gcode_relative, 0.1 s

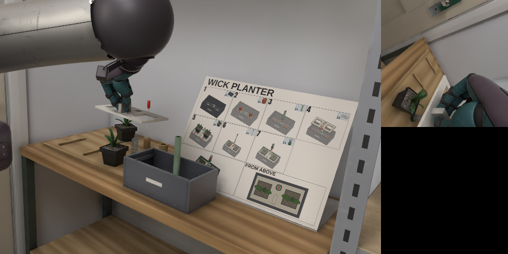R 513 -73 192, 46 -4 -89, 23 97 7, 6, tips 16 35 124, 20 57 126, 3 56 125, -12 52 121, -27 53 109. Base. Camera -313 -588 410, 90 35 -26, 38 -92 7

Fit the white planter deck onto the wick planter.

G91 G1 X-9.1 Y-22.3 Z1.2 A-0.2 B-0.6 C0.5 S0.0
